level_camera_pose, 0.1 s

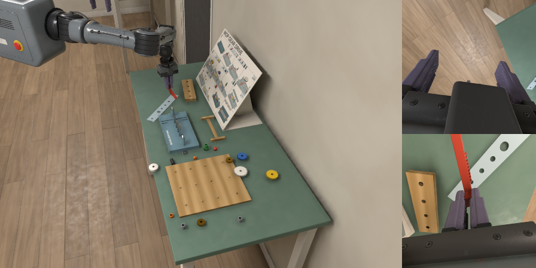R -166 950 1495, 1 100 1, -90 1 -43, 11. L -557 695 1894, 0 100 0, 90 0 -43, 94. Base. Camera 1067, 0 65 76, 100 0 0
R458737624501600501410501457011 L361674724500600500590500457094 B500500500

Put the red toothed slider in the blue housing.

R458735611500600500432500426000
